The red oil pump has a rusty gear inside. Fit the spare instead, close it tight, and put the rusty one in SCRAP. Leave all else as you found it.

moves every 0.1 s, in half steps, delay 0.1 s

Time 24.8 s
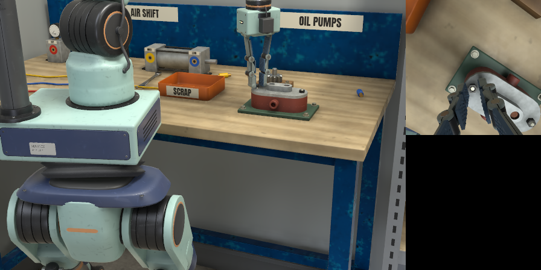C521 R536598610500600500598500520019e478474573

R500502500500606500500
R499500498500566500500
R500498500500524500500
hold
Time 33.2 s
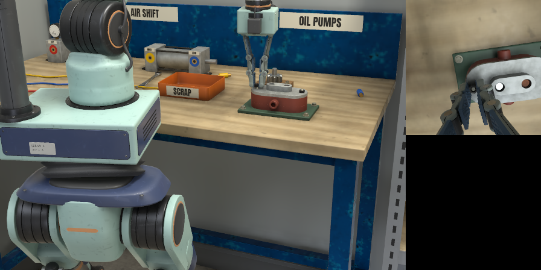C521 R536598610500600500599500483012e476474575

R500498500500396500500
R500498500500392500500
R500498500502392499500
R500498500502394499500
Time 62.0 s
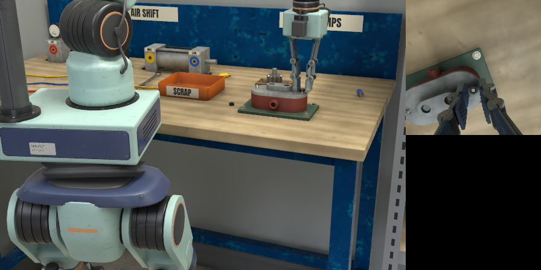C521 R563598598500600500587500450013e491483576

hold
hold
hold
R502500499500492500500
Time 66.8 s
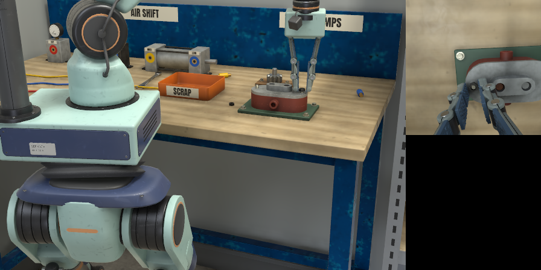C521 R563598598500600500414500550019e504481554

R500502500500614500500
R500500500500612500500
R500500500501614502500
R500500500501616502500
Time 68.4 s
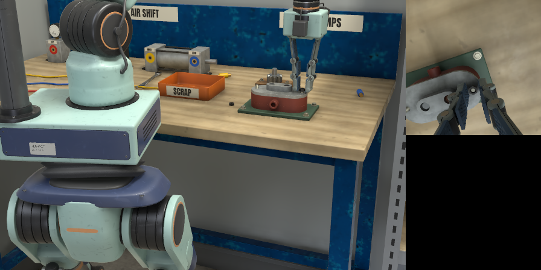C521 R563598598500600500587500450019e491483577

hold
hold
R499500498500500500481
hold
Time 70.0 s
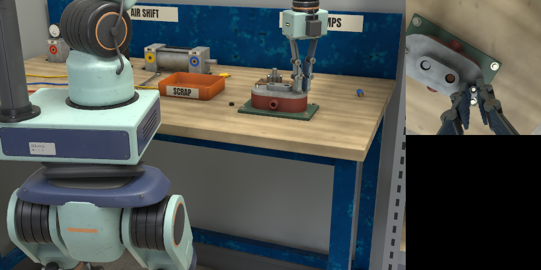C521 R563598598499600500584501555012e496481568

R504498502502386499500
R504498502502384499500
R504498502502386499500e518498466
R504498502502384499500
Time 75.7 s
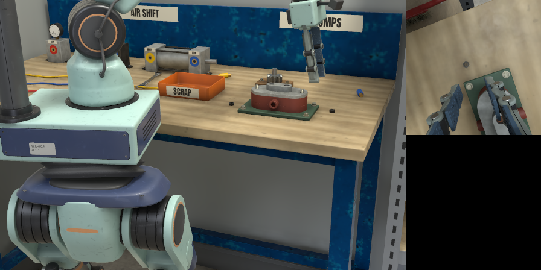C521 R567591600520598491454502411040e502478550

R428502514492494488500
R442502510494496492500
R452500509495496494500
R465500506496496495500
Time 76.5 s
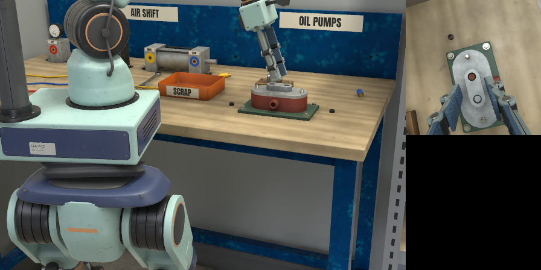C521 R548591604532594486460500408040e490471555

hold
R503512500
R503522500
R502526499
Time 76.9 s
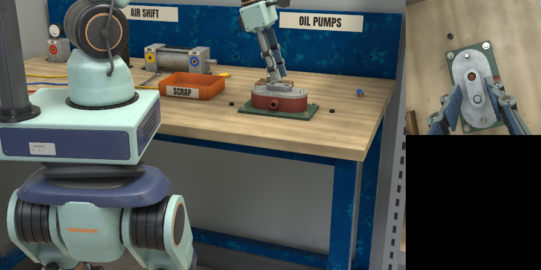C521 R549594604531594487460500408040e491473556

R499524498
R500518500
R500514500
R500508500
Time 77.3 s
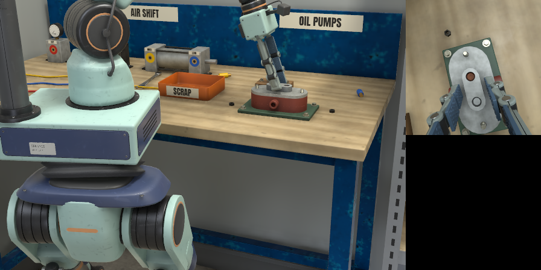C521 R549598604531594486460500408040e493474557

hold
hold
R500500500500500500460
hold
hold
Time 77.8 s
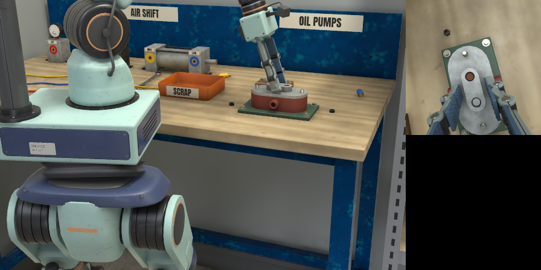C521 R549598604531594486460500408031e493474558

hold
hold
hold
hold
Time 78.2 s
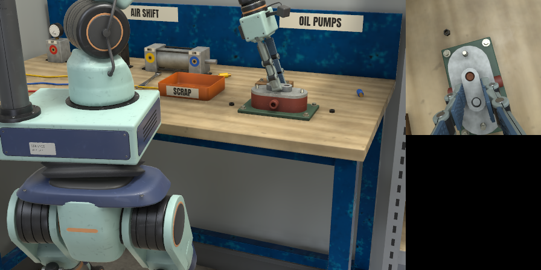C521 R549598604531594486460500408027e493474558

hold
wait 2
R500492500
R501480502
R501470502
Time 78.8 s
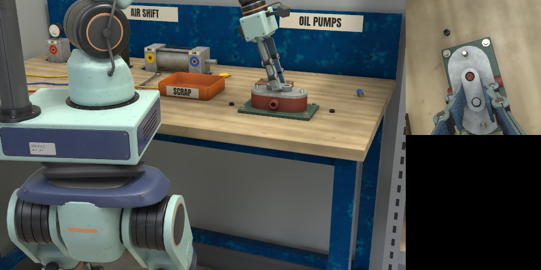C521 R549597604531594486460500408027e492473557

R503464503
R514464514
R530470529
R550486547
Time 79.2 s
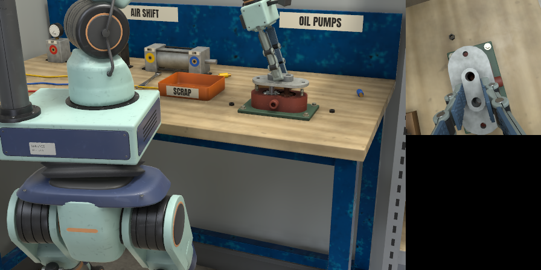C521 R551590606531594486460500409027e492473556

R562496560e550544531
R570500567
R573504567
R553530552
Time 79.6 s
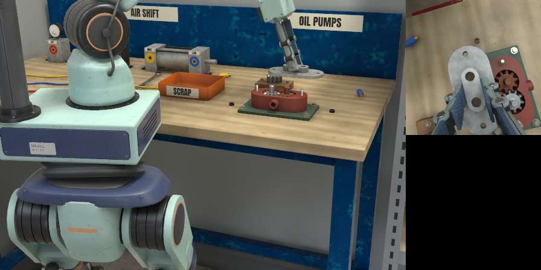C521 R565589619530594486459499409027e503485565

R533556532
R514566514
R504562505
R499552498
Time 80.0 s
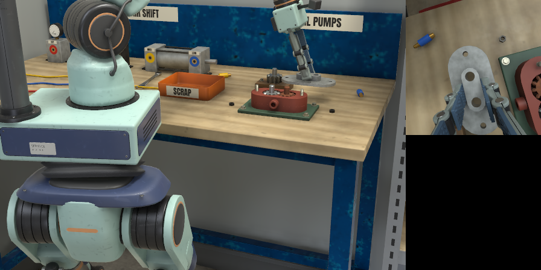C521 R572603626531594486460500409027e509494571

R497544500
R497530500
R499520498
hold
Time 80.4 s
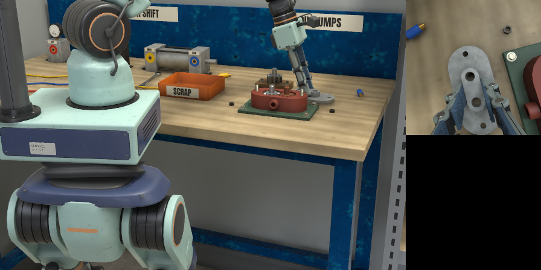C521 R571610625531594486460500408027e510497573

hold
R500504500500500500510
R500504500500500500509
hold
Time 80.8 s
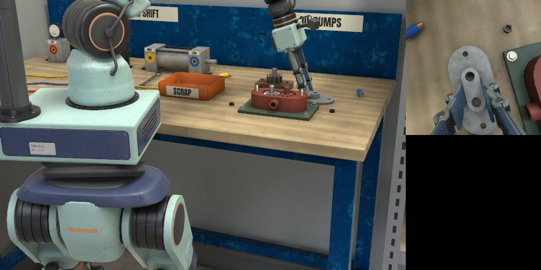C521 R571610626532594486460500408035e510497573

hold
hold
hold
R500490497
R500476497503504500500
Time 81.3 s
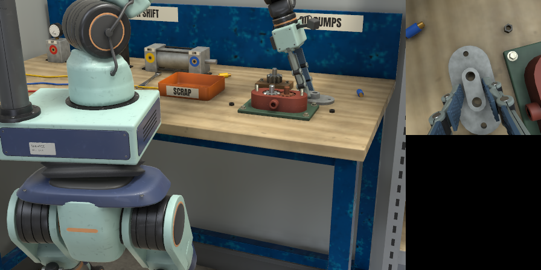C521 R571610626531594486460500408036e510497573

R500458500513524497500
R498448501525550495500
R496442498536572496500
R492440488541586496500e469448463
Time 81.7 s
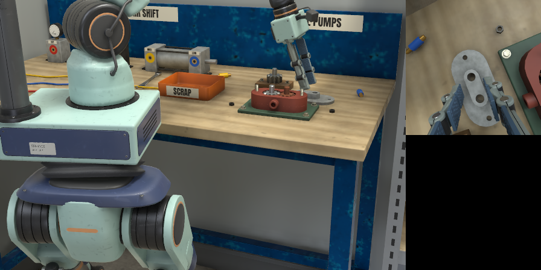C521 R571601625531595491437513423036e505489569

R481452472544592499500e462444456
R469468458545594501500e454440455
R462484449545596504500
R460494447543594508500
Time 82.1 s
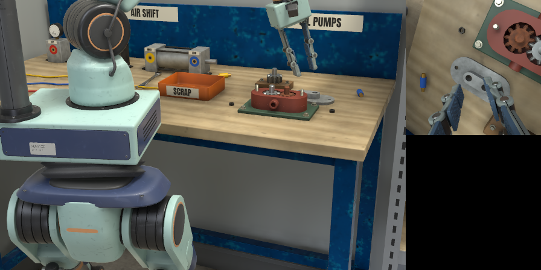C521 R565591617530595504405531499036e495476560

R462500446544594512500
R463500447543590513500
R467500452536580514500
R472498458530566514500
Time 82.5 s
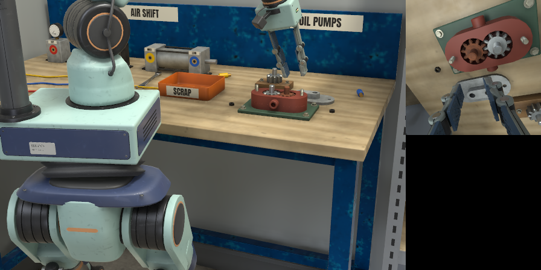C521 R557591607529595514422515561036e485468552

R480500470522546510500
R485500476512528508500
R491500489504512505500
hold
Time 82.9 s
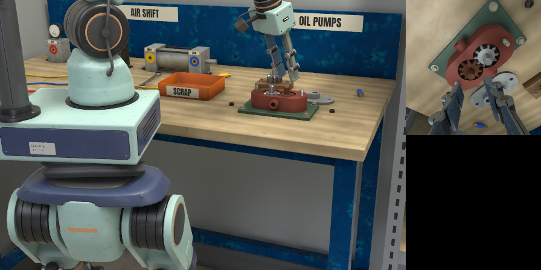C521 R553591601528594519444500583036e482466548

hold
hold
R500514500500500500488
R497528500
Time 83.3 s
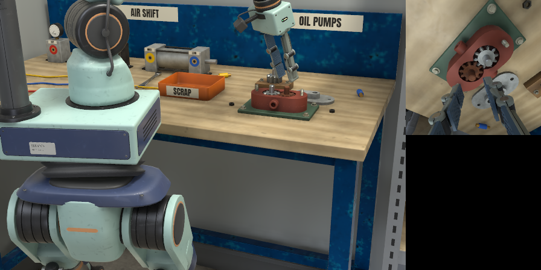C521 R553591601528594519444500583036e482466549

R497534500
R498532501
R500526500
R502518499
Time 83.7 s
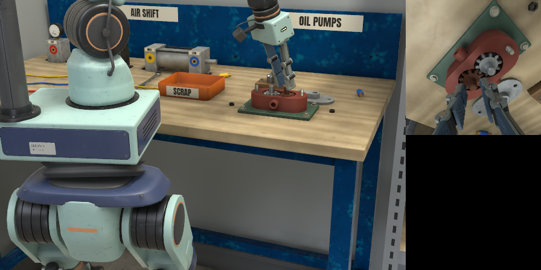C521 R552599601528594519444500583024e486468551

R500508500
hold
hold
R500500500
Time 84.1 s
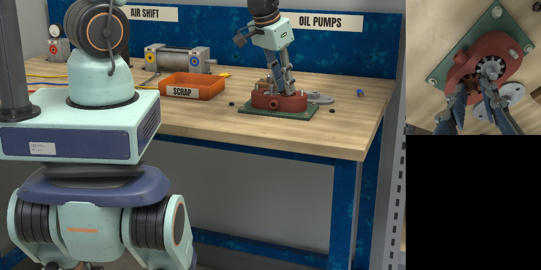C521 R552600601528594519444500583024e486469552

R500500500500500500476
hold
hold
hold
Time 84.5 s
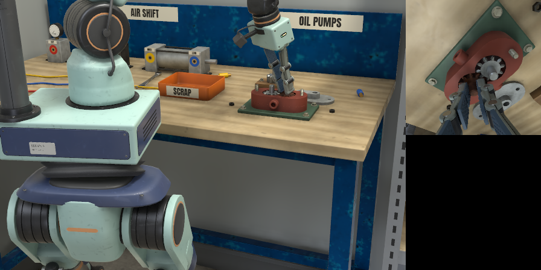C521 R552600601528594519444500583013e486469552

hold
hold
hold
hold
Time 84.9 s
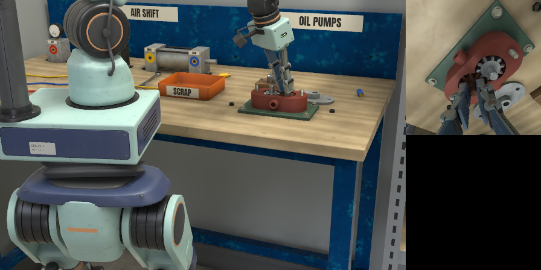C521 R552600601528594519444500583013e486469552

R500492500
R500482500
R500470500
R500464500
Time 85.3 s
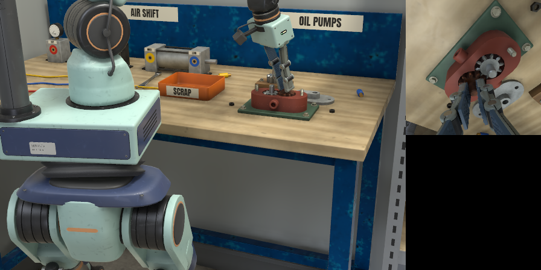C521 R552596601528594519444500583013e485468551

R500454500500498500500
R498446504
R491444521500494500500
R481448542500488500500
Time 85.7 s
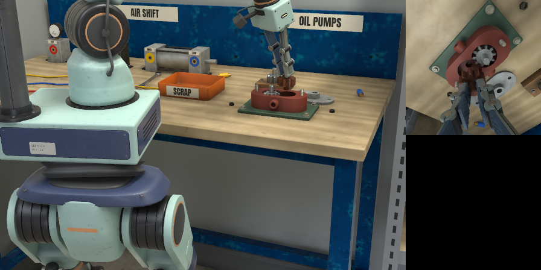C521 R551586602527594519442500582013e479465547

R472466569500486500500
R463488586500486500500
R458500593500486500500
R457500594500486500500
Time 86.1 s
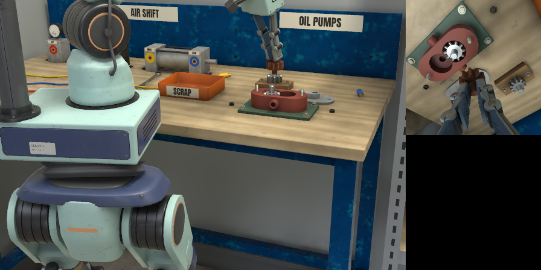C521 R544582620525594521434500575013e478465552

R458498593501486502500e514516532
R458498593503484500500
R460498592503484500500
R458498593502486499500
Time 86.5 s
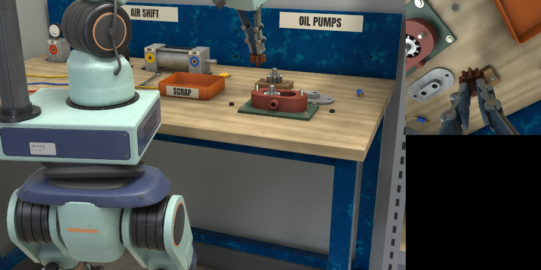C521 R534582643522594525425500566013e481469561

R460504592502486499500
R462512585503486500500
R472534560503486500500
R484558534502488499500
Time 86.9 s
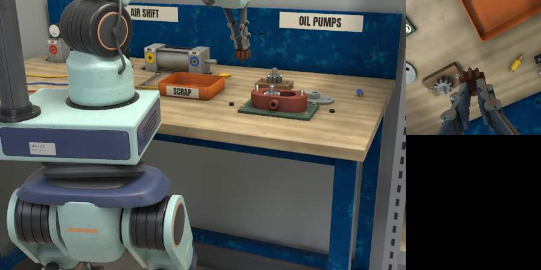C521 R528586659519594527419500559013e483475571

R495566512502490499500
R498562501501490502500
R500550497501494502500
R500538497502496499500
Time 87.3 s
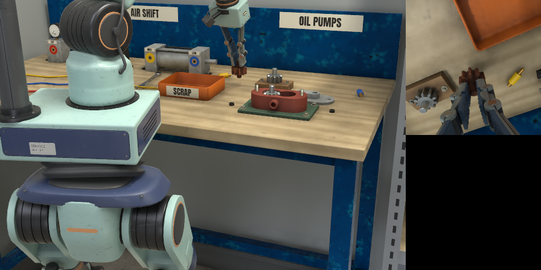C521 R527600660517594529415499553013e487480576

R499528498
R499518498
hold
R500502497
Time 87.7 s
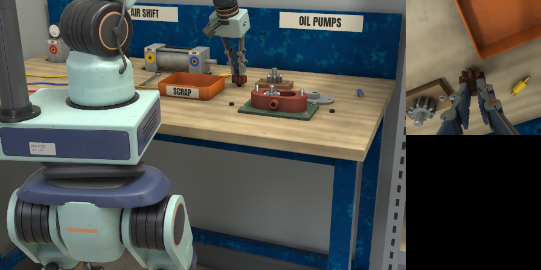C521 R527604660518594529415500552013e487482578

hold
hold
R500504500498500501515
R500504500
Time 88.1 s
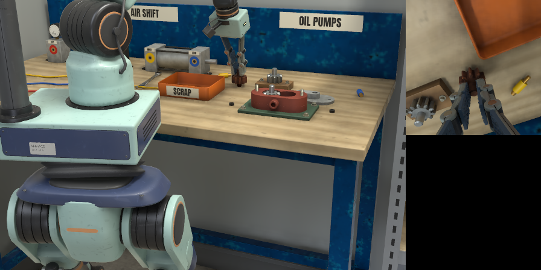C521 R527604660518594529415500552015e488482578

hold
hold
hold
hold
R500486500
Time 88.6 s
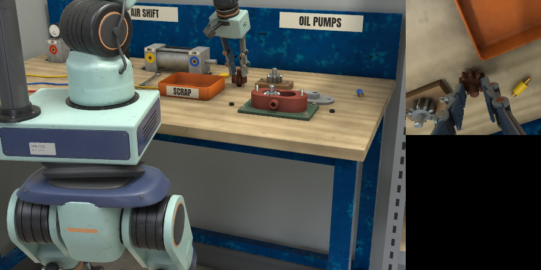C521 R527604660517594529415500552028e488482578

R500470500
R504458499500504500497
R513454497500506500500
R539460490502508499500
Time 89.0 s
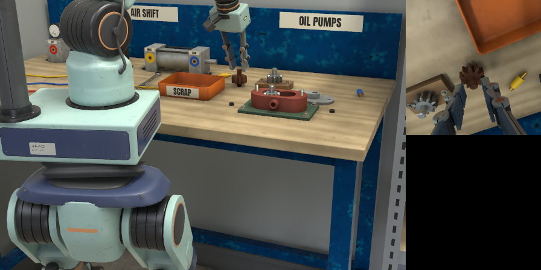C521 R528598660518594529416500554026e486479575

R564474482502512499500
R574488479502512499500e528508484
R570496480502510499500
R564500482502510499500
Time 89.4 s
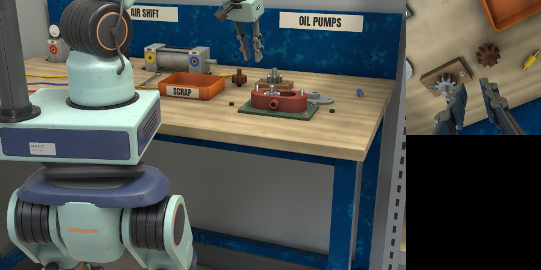C521 R541592656521594528420500560025e491480572

R551502488502508499500
R536504490
R525504492500502500500
R513502494500502500500
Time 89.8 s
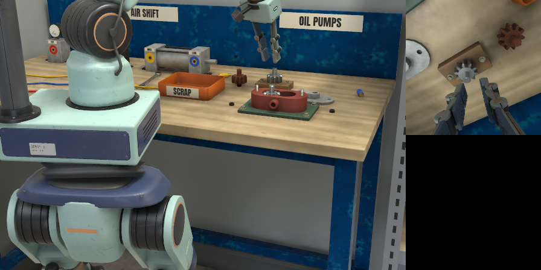C521 R551593653523593528423500564025e495482571

R504500499
hold
hold
R500514500
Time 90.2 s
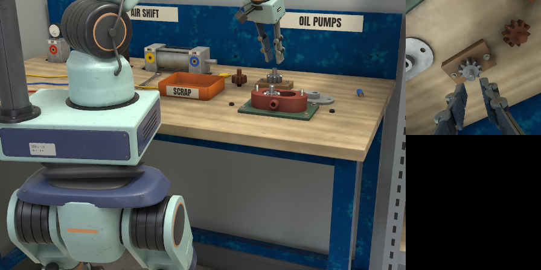C521 R552593653523593528424500565025e495482571

R500526500
R500532500
R500532500
R499526498
